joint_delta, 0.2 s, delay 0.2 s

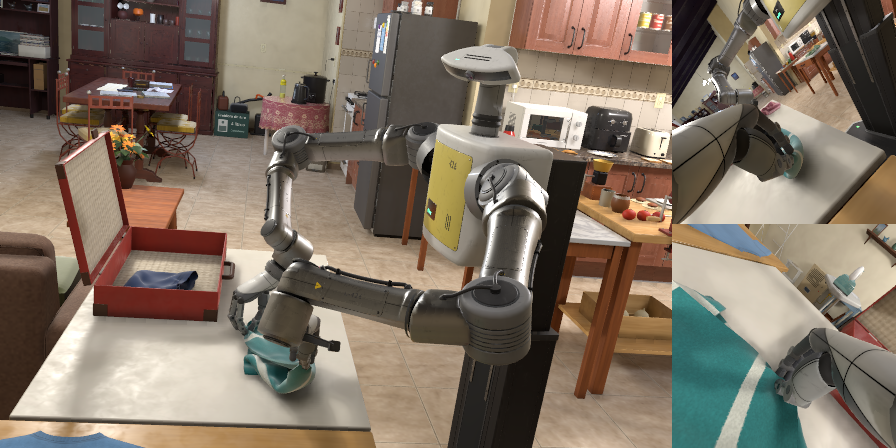R joints 70 48 -99 111 -156 56 -85, 536 -134 17, 2 0 -100, 98 21 2, 1, tips 18 46 131, 24 63 135, 7 64 135, -11 60 131. L joints 38 68 -48 109 127 -68 -80, 466 239 132, -12 -28 -95, 35 89 -31, 0, tips 18 -47 132, 25 -63 135, 7 -62 134, -11 -58 131. Torso joints 774. Base. Camera 719 1344 762, -24 -93 -29, -97 21 11

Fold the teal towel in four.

R503507500511503504500499t500508497i500492497m500495498r500499500 L500507501512496516517501t500490496i499508497m500504498 B500500500
